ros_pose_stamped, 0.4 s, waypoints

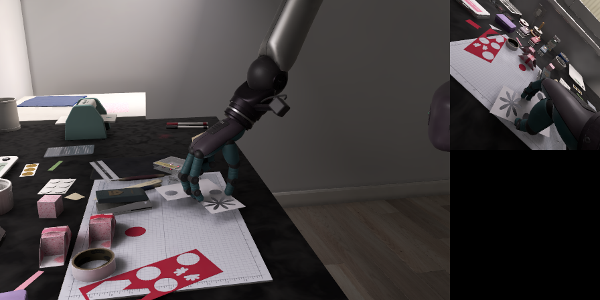R 485 230 34, 0 3 -100, 55 84 2, 47, tips 14 15 124, 23 75 125, 6 78 125, -10 42 56, -22 42 51. Camera 45 820 344, 55 -78 -30, -82 -57 0
pose: {position: {x: 0.4849, y: 0.2298, z: 0.0341}, orientation: {x: -0.286, y: -0.958, z: -0.015, w: 0.006}}
gripper: {position: 0.0467}
thumb: {thumb_x: 0.0142, thumb_y: 0.0147, thumb_z: 0.1240}
index: {index_x: 0.0233, index_y: 0.0747, index_z: 0.1251}
middle: {middle_x: 0.0063, middle_y: 0.0781, middle_z: 0.1247}
ring: {ring_x: -0.0101, ring_y: 0.0419, ring_z: 0.0560}
little: {little_x: -0.0220, little_y: 0.0421, little_z: 0.0506}

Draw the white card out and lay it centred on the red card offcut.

pose: {position: {x: 0.4641, y: 0.2584, z: 0.0815}, orientation: {x: -0.327, y: -0.945, z: -0.011, w: 0.009}}
gripper: {position: 0.0322}
thumb: {thumb_x: 0.0151, thumb_y: 0.0214, thumb_z: 0.1233}
index: {index_x: 0.0228, index_y: 0.0699, index_z: 0.1243}
middle: {middle_x: 0.0062, middle_y: 0.0759, middle_z: 0.1240}
ring: {ring_x: -0.0096, ring_y: 0.0407, ring_z: 0.0574}
little: {little_x: -0.0216, little_y: 0.0421, little_z: 0.0504}
